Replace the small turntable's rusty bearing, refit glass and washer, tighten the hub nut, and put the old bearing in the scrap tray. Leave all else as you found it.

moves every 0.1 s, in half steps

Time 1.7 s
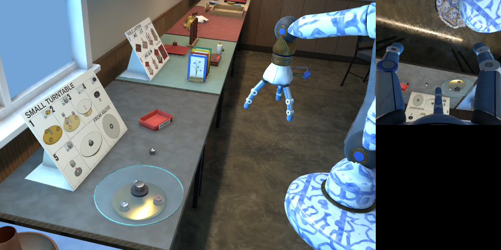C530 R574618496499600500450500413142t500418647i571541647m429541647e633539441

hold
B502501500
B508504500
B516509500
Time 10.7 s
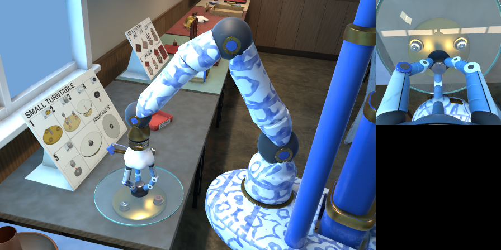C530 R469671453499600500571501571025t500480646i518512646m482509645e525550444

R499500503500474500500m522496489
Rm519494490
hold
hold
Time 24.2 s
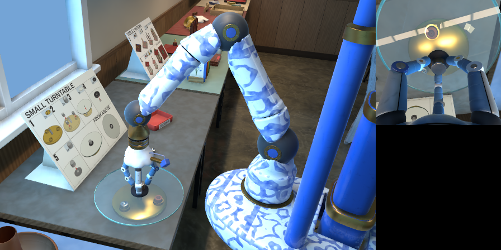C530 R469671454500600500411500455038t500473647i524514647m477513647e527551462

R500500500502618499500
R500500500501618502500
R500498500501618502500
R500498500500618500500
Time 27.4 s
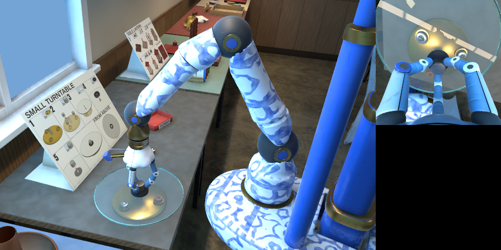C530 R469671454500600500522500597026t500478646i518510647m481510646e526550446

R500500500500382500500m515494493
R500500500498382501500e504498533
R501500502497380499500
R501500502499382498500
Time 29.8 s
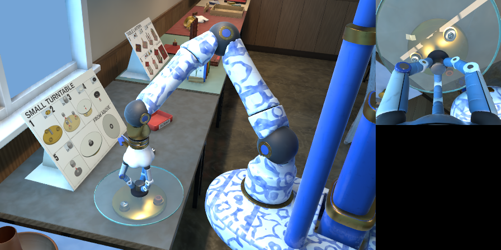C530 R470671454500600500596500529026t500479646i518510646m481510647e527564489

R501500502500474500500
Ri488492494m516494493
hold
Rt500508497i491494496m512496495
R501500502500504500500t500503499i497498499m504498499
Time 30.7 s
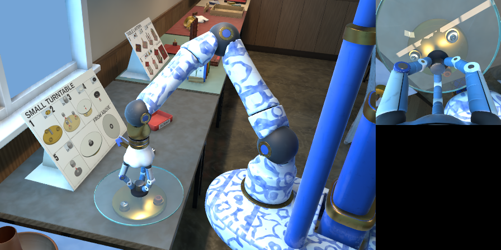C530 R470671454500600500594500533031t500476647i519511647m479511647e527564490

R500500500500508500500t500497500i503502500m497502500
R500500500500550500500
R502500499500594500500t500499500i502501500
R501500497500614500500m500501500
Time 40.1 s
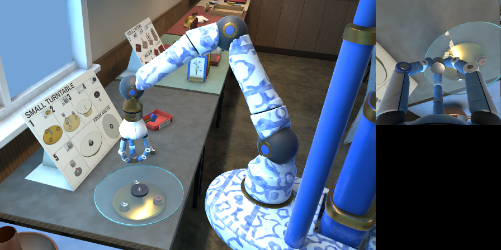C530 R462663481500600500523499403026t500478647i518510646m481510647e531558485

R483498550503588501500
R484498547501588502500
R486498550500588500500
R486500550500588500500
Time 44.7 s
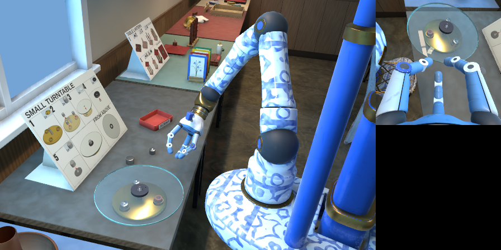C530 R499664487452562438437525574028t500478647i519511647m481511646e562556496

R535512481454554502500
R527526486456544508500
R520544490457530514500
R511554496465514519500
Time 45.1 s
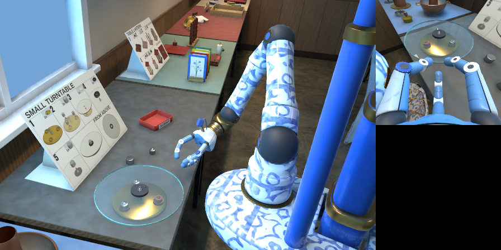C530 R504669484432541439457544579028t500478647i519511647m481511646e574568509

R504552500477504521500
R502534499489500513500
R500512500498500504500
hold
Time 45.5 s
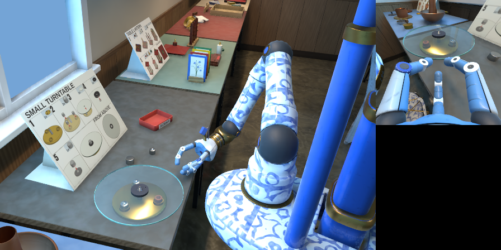C530 R504676484427527437453548574028t500478647i519511647m481511646e578583519

R500500500
hold
hold
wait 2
R486504488
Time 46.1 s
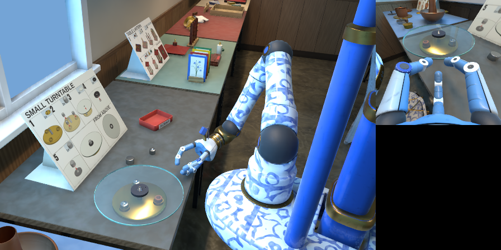C530 R504676484427528437453548575028t500478647i519511647m481511646e578583519

R469510476
R460508468
R459502464
R458500462
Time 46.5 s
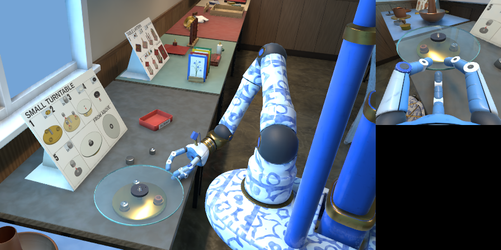C530 R495677477428528437453548574028t500478647i519511647m481511646e574586521

R458500462
R464500468
R472500473
R478500478
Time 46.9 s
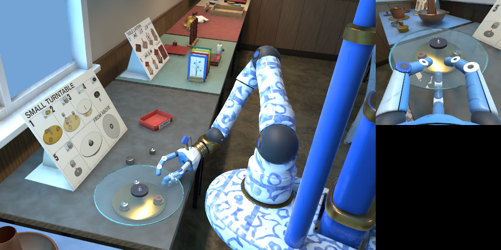C530 R488678470428528437453548574028t500478647i519511647m481511646e570589523

R481502484
R489502490
hold
hold
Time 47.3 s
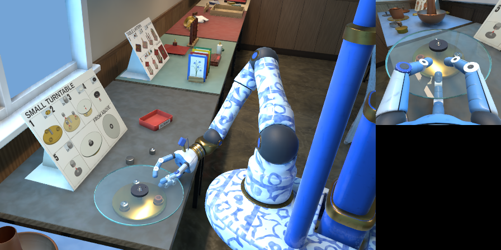C530 R486678468428528437453548574028t500478647i519511647m481511646e569590524

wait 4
Rt500506500i495497500m504498500
hold
Rt500506500i495497500
Rt500506499i495497499m504498500
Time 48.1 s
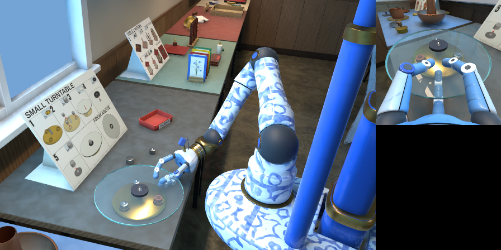C530 R486678468428528437453548574018t500484647i514508647m484509646e569590524

Rt500506500i495497500m504498501
Rt500505500i495497500m504498500
Rt500505500i496498500m505497500
Rt500505500i495497500m500499499
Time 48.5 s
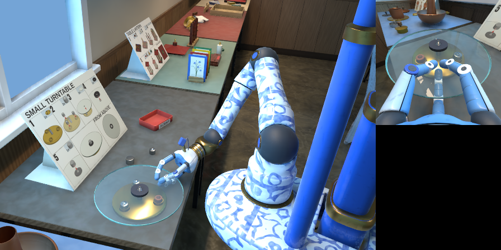C530 R486678468428528437453548574008t500490647i509505647m487508647e569590524

Rt500506500i495497500
Rt500502499i498499499m503498498
Rt500513492i483491488m520488489
Rt500524482i471483473m533481475
Rt500524483i471484474m532481475
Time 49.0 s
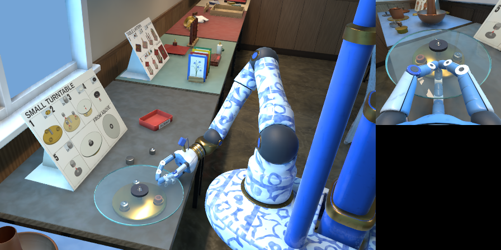C530 R486678468428528437453548574002t500494646i506502646m488507647e569590524

hold
hold
hold
R501498502494500506500
R501498502488500512500
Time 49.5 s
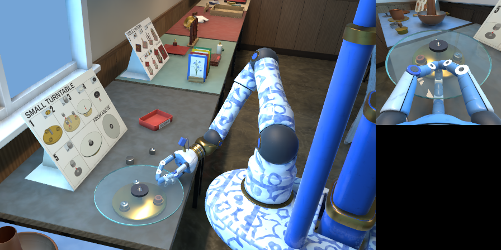C530 R486678468427525436452548574001t500494646i506502646m488508647e569592524

R501498502488500514500
R501496502488500514500t500521485i475487478
R500494500486500515500
R500494500486500515500
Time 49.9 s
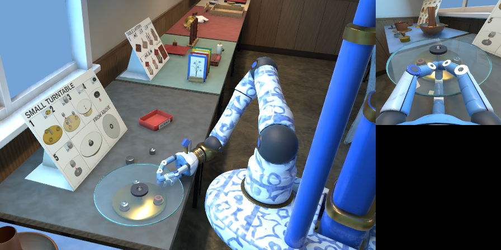C530 R486677468425512435448550569000t500495645i504501644m489508646e571601527

R500494500486500515500t500525482i471485473m533479471
R500492500486500515500t500528479i468483468m536478467
R502490499486500515500t500531475i465482463m538476462
R501490502486502515500
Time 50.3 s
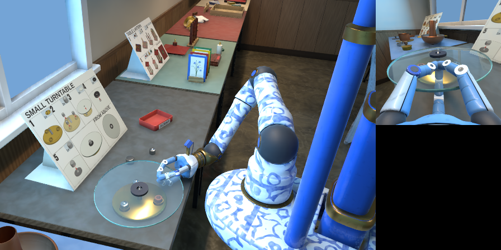C530 R486676468425497434442550564000t500494646i504500644m490507646e572610529

R501488502488500514500
R503484501488500514500m537476463
R503482501488500514500m538477463
R503478501488500514500
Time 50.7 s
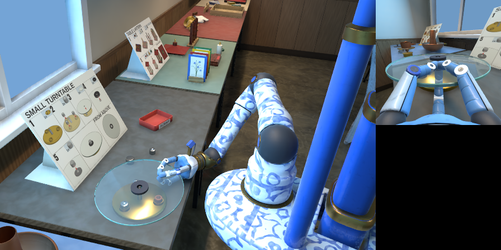C530 R486673469426484435437549560000t500494646i504500644m489507646e574616530

R501478502489500513500
R500478500490500511500i465482463
R501474497492500510500
R501474497
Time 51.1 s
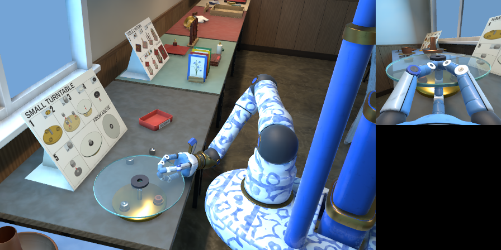C530 R486668469427477436435549558000t500494646i505501644m489507646e575617530

hold
Rt500532474i465481462m538477464
R500496500
R500496500494500506500
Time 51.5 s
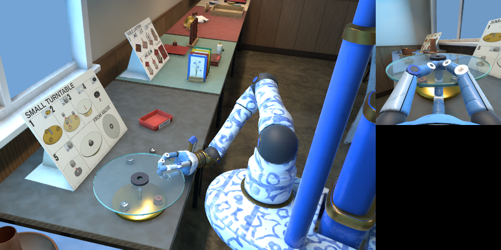C530 R486667469427477436434548558000t500494646i505501644m490507646e575616530

hold
R499496498494500506500
R501496497494500506500
hold
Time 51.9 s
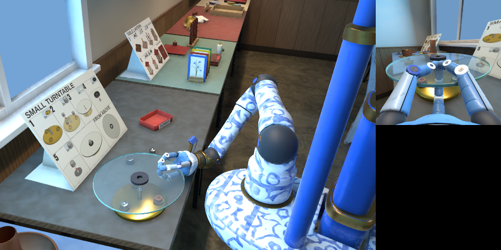C530 R486667469427475436434548557000t500494646i505501644m490507646e575617530

R500496500
R500496500496500505500
hold
Rm538477465
hold
Ri465480462
hold
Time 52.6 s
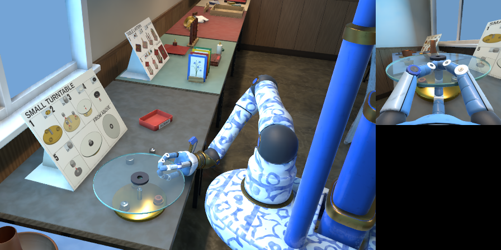C530 R486667469427474437434548557000t500494646i505501644m490507646e575617530

R500496504496502505500m538478465
R504496526496506505500
R510496552496512505500i465480461
R516498572496516505500
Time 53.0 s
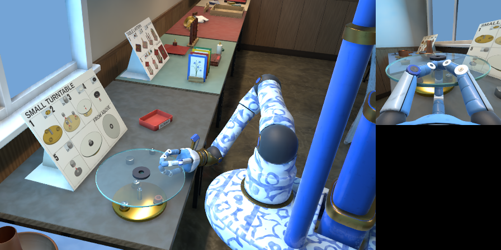C530 R488667477423474441437548561000t500494646i505501644m490507646e578616529

R517498583496518505500
R520500586498520504500t500532473
R526500585497522502500
R532498584495520503500m538478466
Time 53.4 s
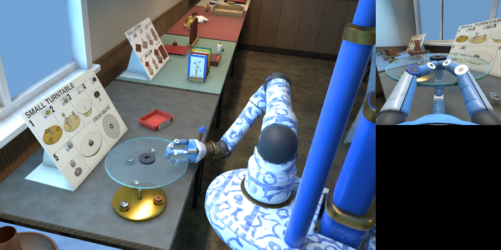C530 R492668493416475451446549568000t500493646i505500644m489507646e586614528

R534498583496520505500
R537498580496520505500
R543500579496520505500
R548498576497520507500
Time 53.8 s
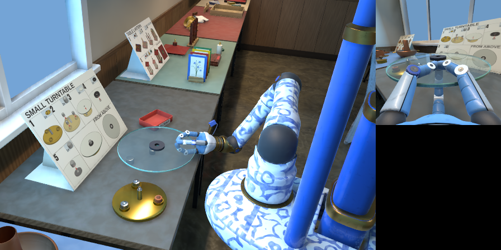C530 R502668513410475465457549576000t500493646i505500644m489507646e594612525

R550498575499520505500
R553498573498520504500
R559500570496520505500
R563500565497520507500
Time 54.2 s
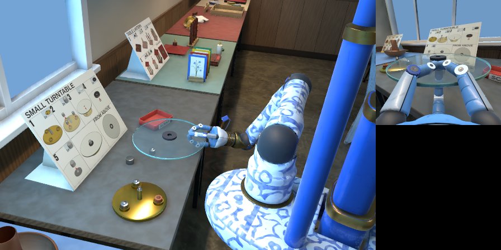C530 R514668529406475478468549581000t500493646i505500644m490507646e602611522

R563498562499518505500
R566498558499518505500m537478467e541506480
R568500555499518505500e541512480
R566510551499518505500i466479461e535516481
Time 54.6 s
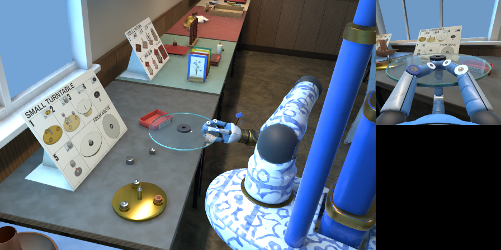C530 R529669541403476491479549585000t500493646i505500644m490507646e610612518

R557522545499518505500t500533473e526532489
R538540528m537479467e516548495
R518554515
R502560503i465479460
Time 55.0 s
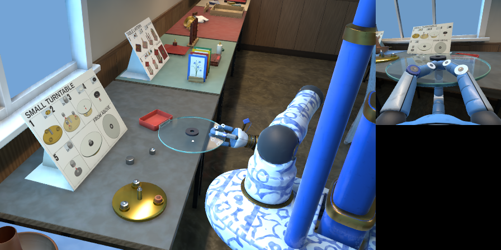C530 R536679547403476496484550585000t500493646i505500644m489507646e613620517

R497552499
R499538498500502500500
R500520500500502496500
R499508498499500491500
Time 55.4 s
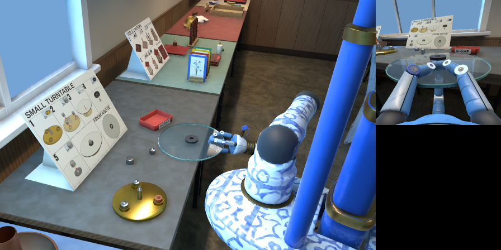C530 R536687547402479497487550586000t500493646i505500644m490507645e612626518

R497504499500500488500m537479468
R497504499501500483500t500533472i465482463
R497500499505500481500
R499498498503500486500t500532475m537479467
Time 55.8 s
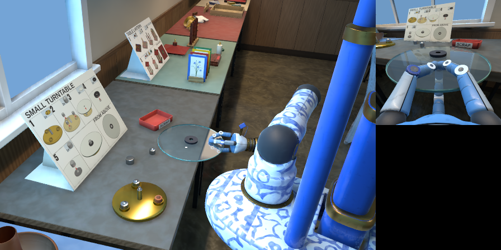C530 R536688547400493497494550586000t500494646i504501644m490508646e611620518

Rt500531475m537478466
hold
hold
R500500500502500499500t500517489i480489484m521488486
Rt500501500i499500500m501500500
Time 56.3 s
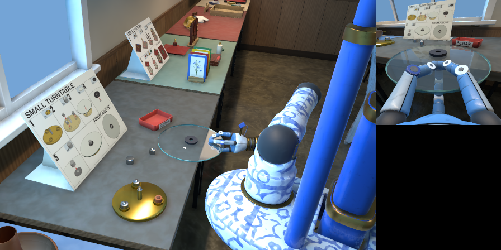C530 R536689547400494497495550586000t500493646i505501645m490507646e611618518

Rt500499500i500501500m500501500
Rt500499500i501501500m499501500
Rt500499499
Rt500499499i501501499m499501499
Rt500491499i508505500m493504499
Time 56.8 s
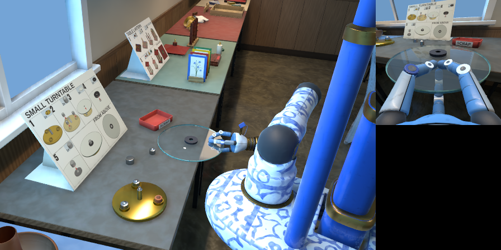C530 R536688547400494497494550586007t500489646i508503645m487509646e611618518

Rt500489500i511508501m489505500
Ri510507502m491504501
Rm497501501
Rt500498500i503502501m502498500
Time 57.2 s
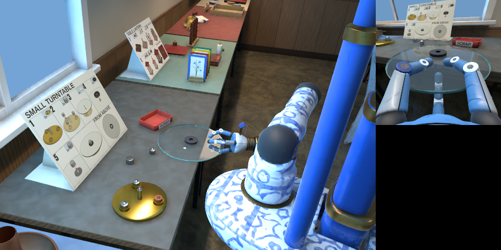C530 R536688547400494497494550586028t500479647i518510646m478513647e611618518

hold
hold
hold
R526500501t500495500i504503500m497502500
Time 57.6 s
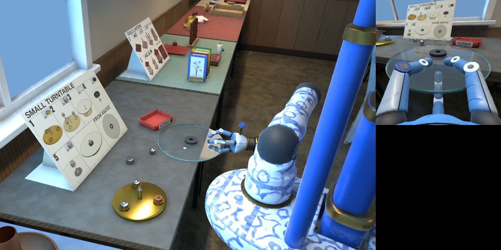C530 R536688547400494497494550586028t500478646i519510647m480511646e611618518

R553500503
R572500503
R575498504
R572486503501498497500
